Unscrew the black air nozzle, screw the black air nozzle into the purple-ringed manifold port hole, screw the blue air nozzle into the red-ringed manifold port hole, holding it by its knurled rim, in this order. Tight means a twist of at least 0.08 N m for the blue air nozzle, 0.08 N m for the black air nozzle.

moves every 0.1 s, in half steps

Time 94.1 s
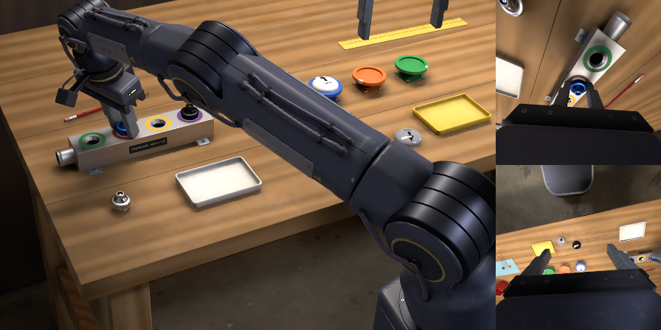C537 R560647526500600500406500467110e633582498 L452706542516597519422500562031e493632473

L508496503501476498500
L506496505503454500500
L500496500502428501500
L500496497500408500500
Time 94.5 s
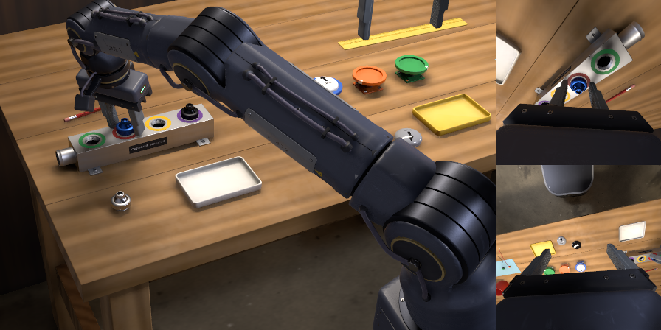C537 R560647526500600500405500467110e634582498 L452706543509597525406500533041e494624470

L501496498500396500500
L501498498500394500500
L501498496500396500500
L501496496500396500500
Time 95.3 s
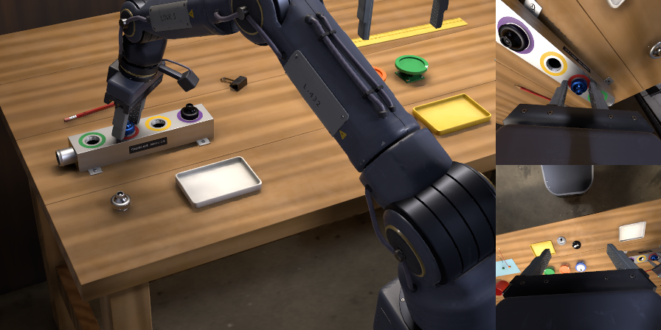C537 R560647526500600500405500467110e633582498 L452705543476597509467500406041e512614484

L502498497500396500500
L502498497500400500500
L504498498499418502500
L504498498499440502500
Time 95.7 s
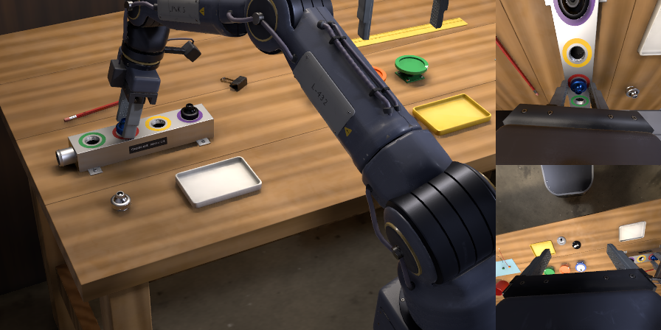C537 R560647526500600500405500467110e633582498 L452705542476597490537500407041e516625492

L502498497500462500500
L501498496500478500500
L502498497500490500500
hold
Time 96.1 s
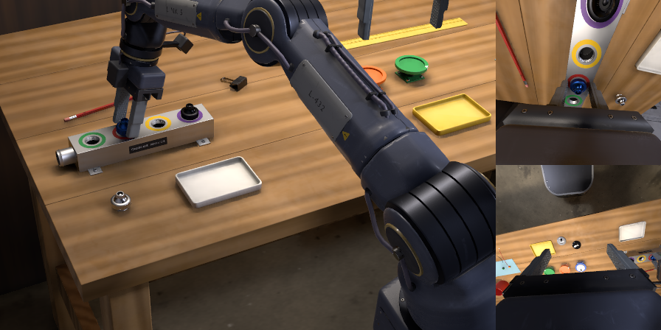C537 R560647526500600500405500467110e633582498 L452705542478597485555500416041e515629493

hold
L503498500502502501485
L503498500502504501500
L501496498500518500500
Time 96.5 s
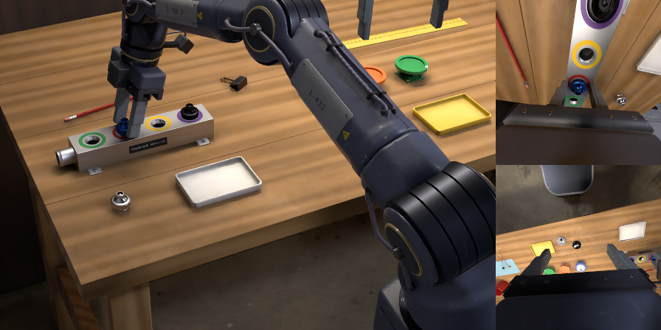C537 R560647526500600500405500467110e633582498 L452705542478597486554500416037e516629493

L501498498500536500500
L501498498500558500500
L501498498500574500500
L500498500500582500492
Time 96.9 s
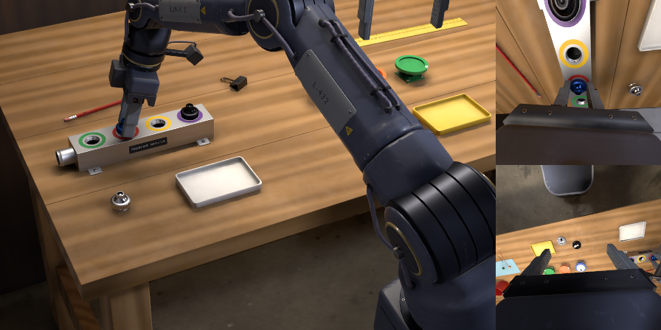C537 R560647526500600500405500467110e633582498 L452705542474597496516500401031e516620490

L502498501500584500500
L502498501500584500500
L502498501500582500500
L502498501500584500500
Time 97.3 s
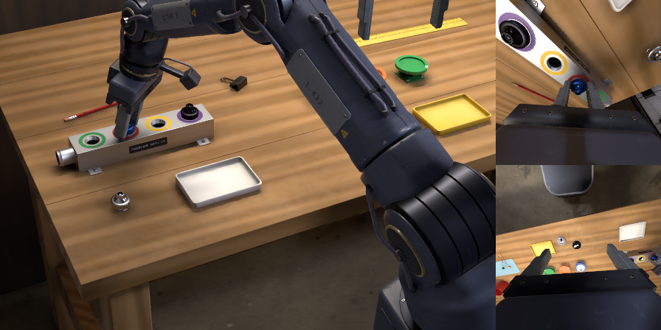C537 R560647526500600500406500467110e633582498 L452706542476597510462500407031e511613482

L502498501500582500500
L503498502500582500500
L503498502500582500500
L503498502500582500500
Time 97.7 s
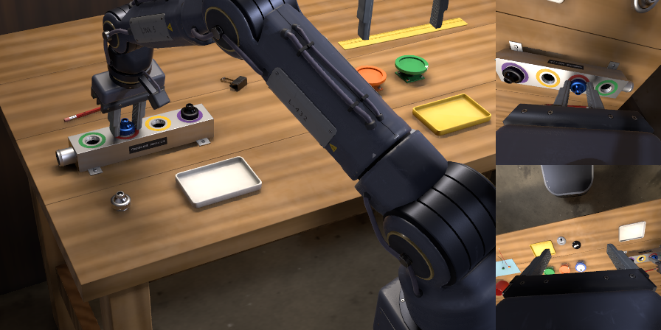C537 R560647526500600500405500467110e633582498 L452706542488597523411500454031e502614474

L505498504500582500500
L505498504502582501500
L506498502503584500500
L506498502501584498500
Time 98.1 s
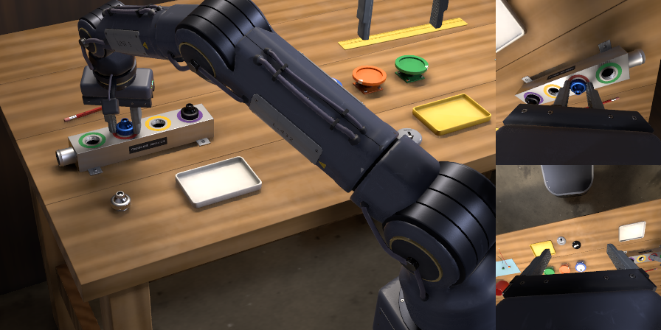C537 R560647526500600500405500467110e633582498 L452706542504597525401500514031e495621469

L506498502500580500500
L508498503503566500500
L508498503503546500500
L508498503501526498500
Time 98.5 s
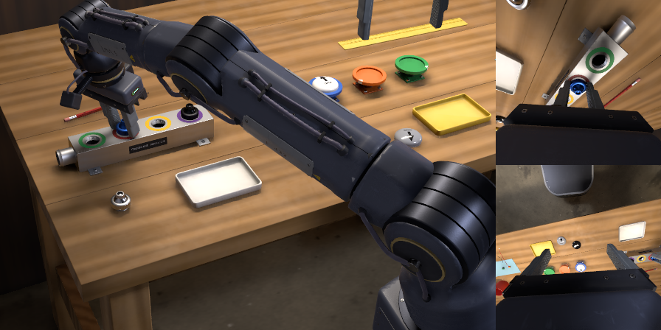C537 R560647526500600500405500467110e634582498 L452706542515597521419500559031e493630472

hold
hold
hold
L503498500500500500500
hold
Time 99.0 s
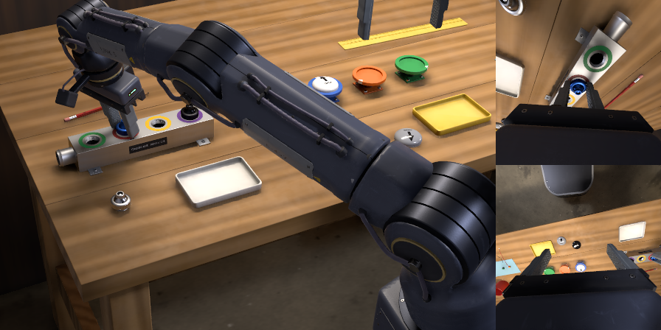C537 R560647526500600500405500467110e634582498 L452706542516597520422500562031e493631472

hold
hold
L503498500500500500500
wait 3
L503498500500498500510
L504498501
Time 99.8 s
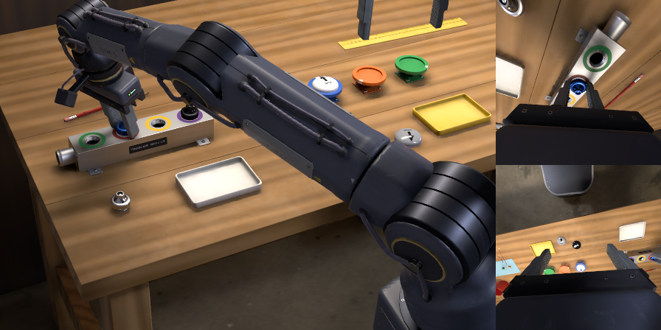C537 R560647526500600500406500467110e633582498 L452706542516597520422500563031e493632472

L506498502500492500500
L506498502500474500500
L506498502500454500500
L503496500500428500500
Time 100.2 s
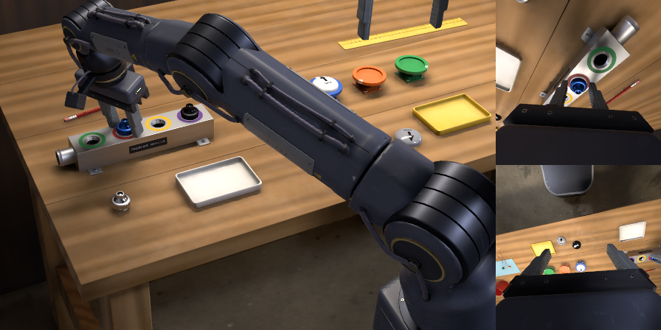C537 R560647526500600500405500467110e633582498 L452706543512597522412500547041e493627471

L502496497500406500500
L501496496500398500500
L500496497500398500500
L500498500500394500500
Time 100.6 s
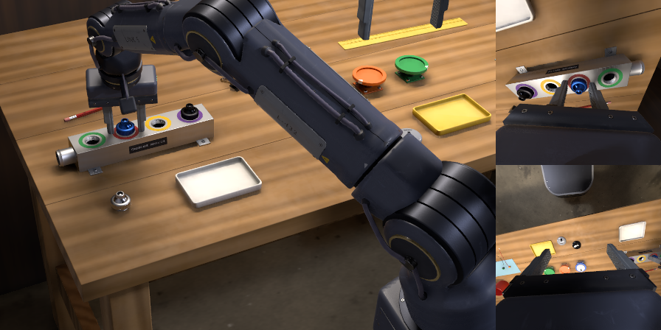C537 R560647526500600500405500467110e633582498 L452706543494597525403500476041e499616471

L501498498500394500500
L501496496500396500500
L501496496500398500500
L501498498500394500500
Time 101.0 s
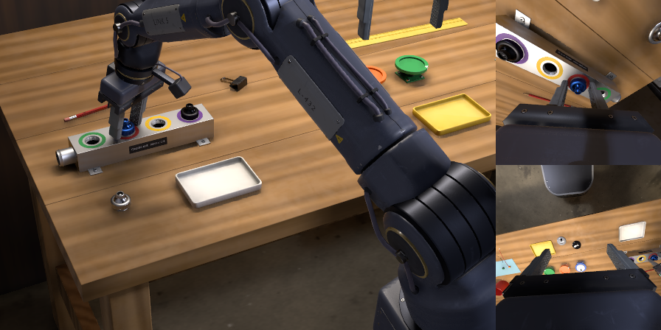C537 R560647526500600500406500467110e633582498 L452706542480597515441501419041e510613481

L501498498499396502500
L502498497499398502500
L504498498500400500500
L502498497502416501500
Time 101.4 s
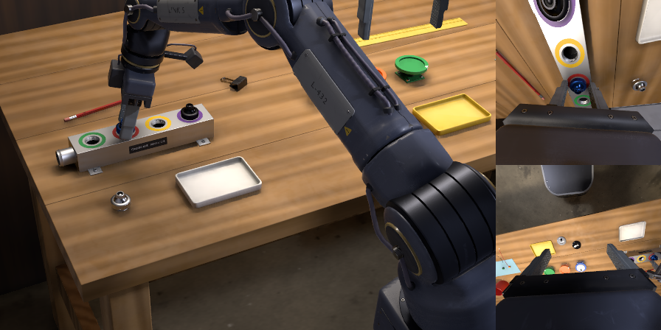C537 R560647526500600500405500467110e633582498 L452706542475597494524500403041e516622491

L502498497500440503500
L502498497500460500500
L502498497500480500500
L502498497500492500500
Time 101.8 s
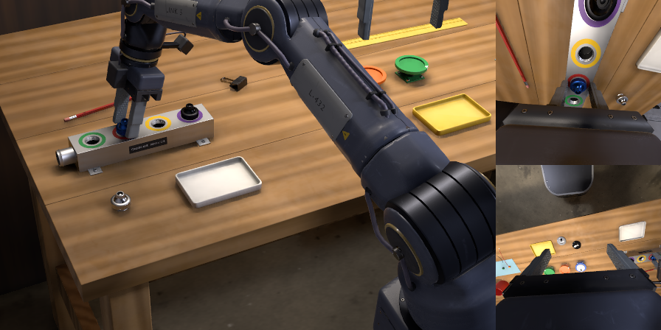C537 R560647526500600500405500467110e633582498 L452706542478597486554500416041e515628493

L503498500500498500500
L503498500
hold
L504496498500500500485
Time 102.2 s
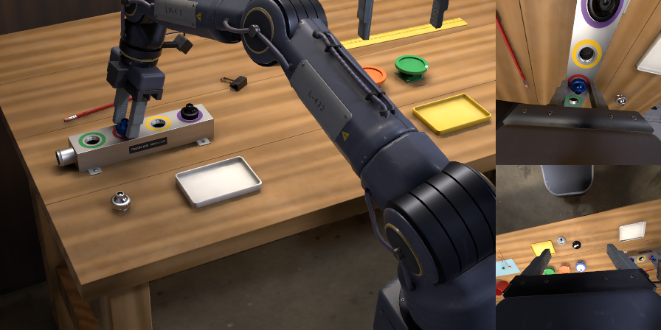C537 R560647526500600500405500467110e633582498 L452706542478597486555500416041e515629493

hold
L501498498500504500500
L501498498500520500500
L501498498500536500500
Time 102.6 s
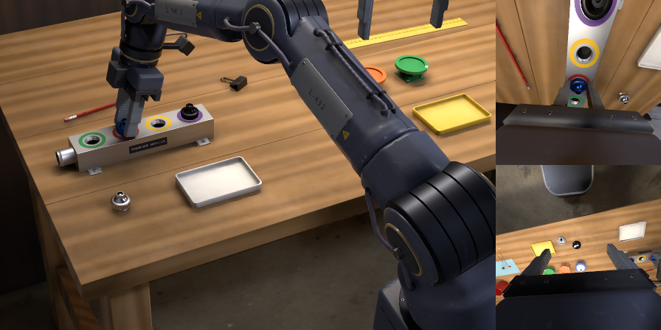C537 R560647526500600500405500467110e633582498 L452706542477597488546500411031e515628493

L503498500502558501500
L503498500502574501500
L503498500500582500493
L503498500500584500500
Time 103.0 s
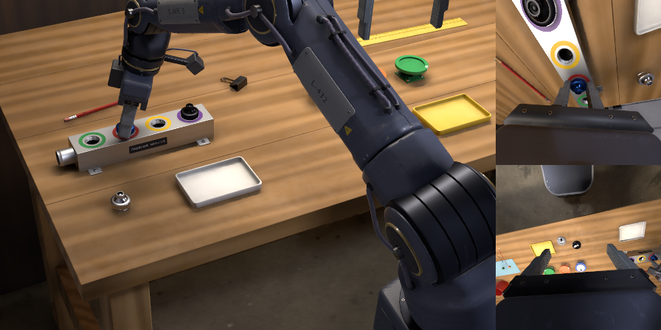C537 R560647526500600500406500467110e633582498 L452706542474597503493501400031e515618488

L503498500498584499504
L503498500498582499500
L504498501500582500500
L504498501500582500500
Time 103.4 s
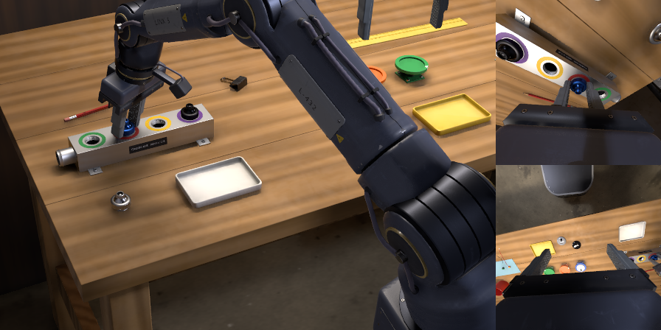C537 R560647526500600500405500467110e633582498 L452706543480597517436500423031e509613480

L504498501500582500500
L504498501500582500500
L504498501500582500500
L506498499500584500500
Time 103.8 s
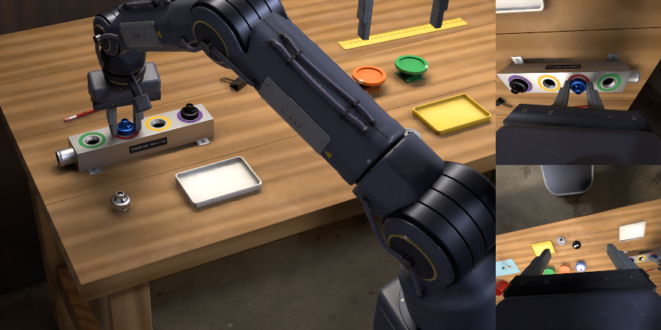C537 R560647526500600500405500467110e633582498 L452706543494597525403500475031e500615472

L506498499500584500500
L506498499500584500500
L506498499500580500500
L506498499500578500500
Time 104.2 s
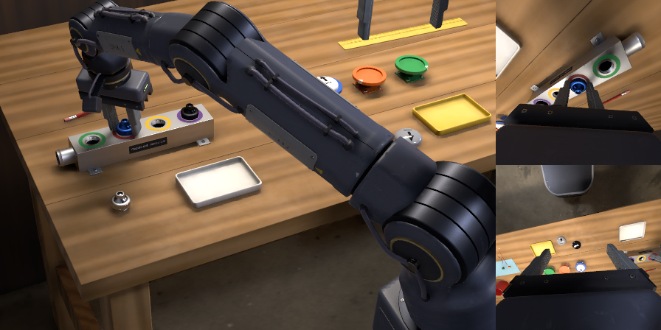C537 R560647526500600500405500467110e634582498 L452706543510597523407500537031e494624470

L506498499501564498500
L506498499501548498500
L506498499502526501500
hold
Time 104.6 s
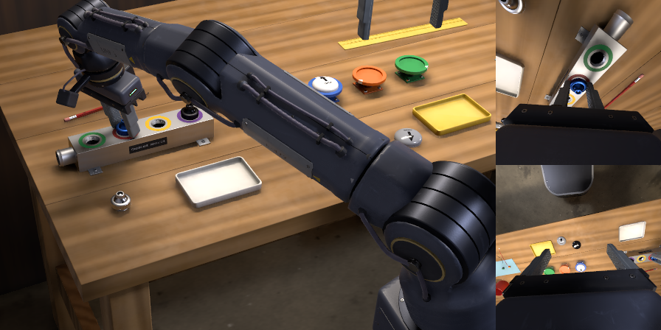C537 R560647526500600500406500467110e634582498 L452706543516597520422500562031e492631472

hold
L504498498
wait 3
L504498498500498500511
L506498499500494500500
L506498499500476500500
L501496498500454500500
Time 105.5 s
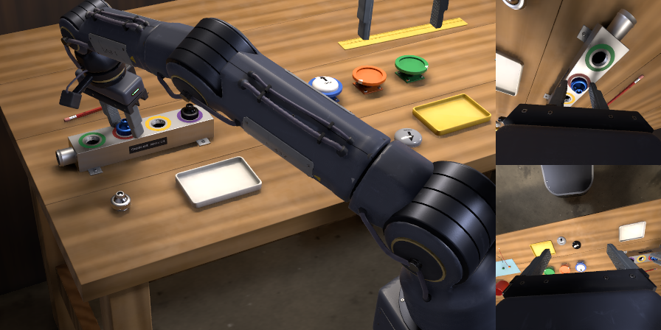C537 R560647526500600500405500467110e634582498 L453706543515597521418500557042e493629471

L498496499500426500500
L500498500500404500500
L501496498500398500500
L500496497500396500500
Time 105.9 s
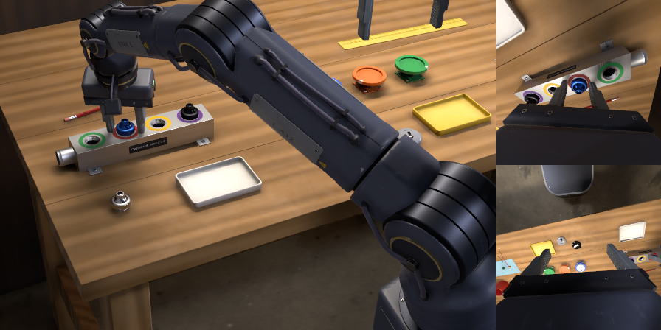C537 R560647526500600500405500467110e633582498 L452706543499597526400500495042e497618470

L500496497500396500500
L501498498500396500500
L501498498500396500500
L502498497500394500500
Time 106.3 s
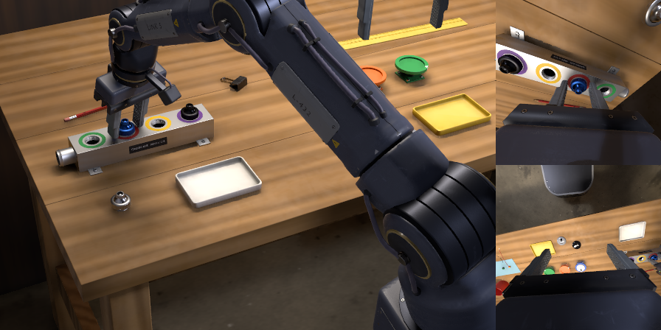C537 R560647526500600500406500467110e633582498 L452706543483597520426501433042e507613478

L501496496500394500500
L502496497498394499500
L502498497500396500500
L502498497499400502500
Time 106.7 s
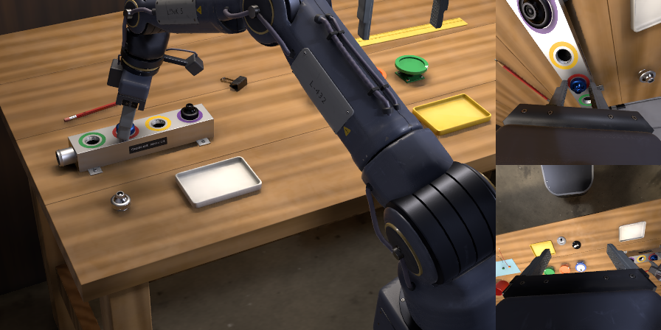C537 R560647526500600500405500467110e633582498 L452706542475597499506500400042e515619489

L502498497499420502500
L504498498500440500500
L504498498500460500500
L501498498500478500500
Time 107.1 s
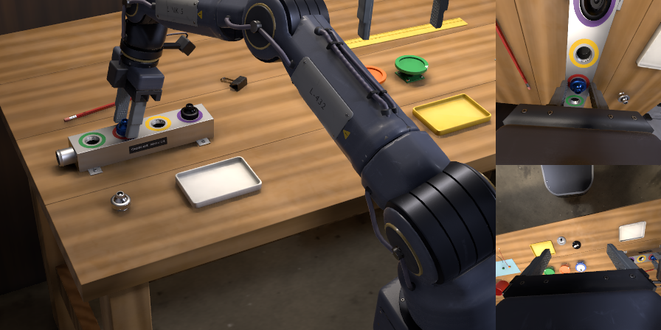C537 R560647526500600500405500467110e633582498 L452705542478597487551500414042e516628493

L501498498500490500500
hold
hold
L502498497502502501484
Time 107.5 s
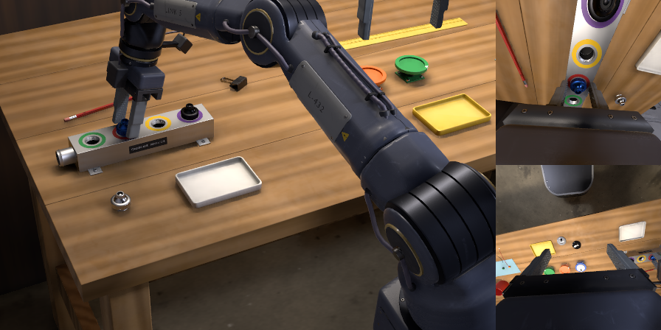C537 R560647526500600500405500467110e633582498 L452706542479597485555500417042e515630493

L501498498502506501500
L503496500500518500500
L503498500500536500500
L503498500500558500500
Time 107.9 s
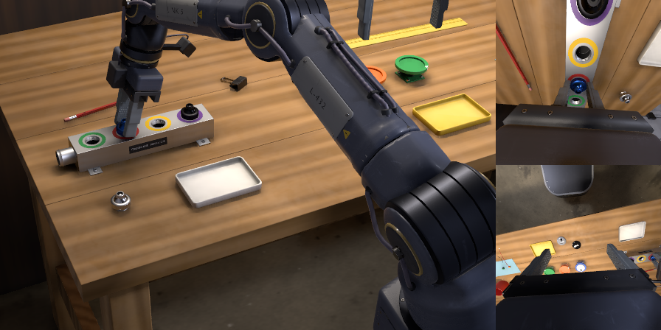C537 R560647526500600500406500467110e633582498 L452706542476597489542500409031e516626492

L503498500500574500500
L503498500500580500492
L503498500500582500500
L504498498500584500500
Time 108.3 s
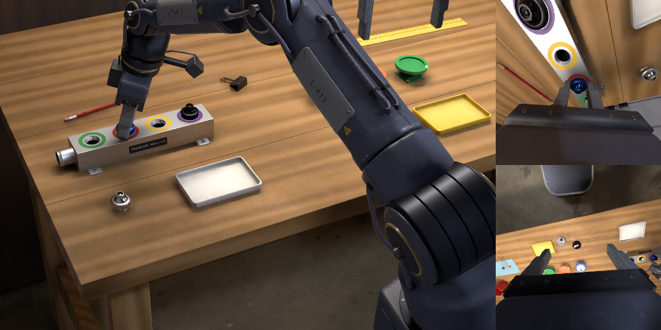C537 R560647526500600500405500467110e633582498 L451706542474597505485501401031e514616486

L504498498498582499500
L506498499498584499500
L506498499500582500500
L506498499500584500500
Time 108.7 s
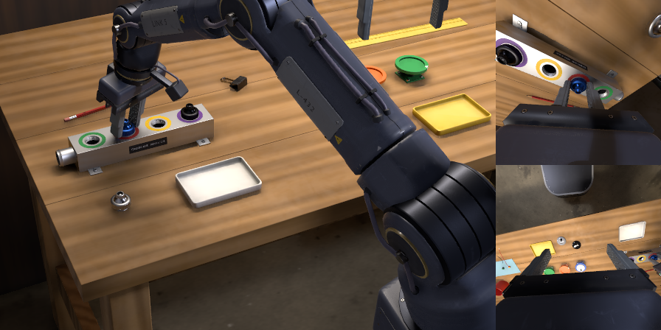C537 R560647526500600500405500467110e633582498 L452706543482596519430500429031e507612477

L504498498498582499500
L504498498498584499500
L504498498500584500500
L504498498500582500500
